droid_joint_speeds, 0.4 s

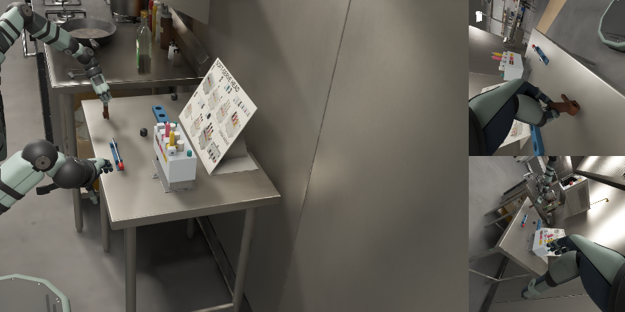R joints 125 102 95 111 84 -43 -137, 344 -381 1133, 33 16 -93, 31 91 27, 81, tips 13 -10 103, 18 89 104, 3 90 105, -11 90 102. L joints 130 59 1 81 -7 -46 -132, 488 428 916, 33 4 -94, -12 99 0, 3, tips 12 -26 104, 13 -47 105, 5 -36 58, -8 -34 52. Torso joints 764. Base. Camera 212 -1439 1954, 35 75 -56, 93 -36 10

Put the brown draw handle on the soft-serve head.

[0.00, 0.00, 0.00, 0.00, 0.00, 0.00, 0.00, 0.00, 0.000, 0.000, 0.000, 0.000, 0.000, 0.000, 0.000, 0.000, 0.000, 0.000, 0.000, 0.000, 0.45, -0.06, 0.03, 0.61, 0.36, 0.64, 0.47, 1.00, 0.000, 0.000, 0.000, 0.000, 0.000, 0.000, 0.000, 0.000, -0.006, 0.000, 0.000, -0.006, 0.000, 0.000, 0.000, 0.000]
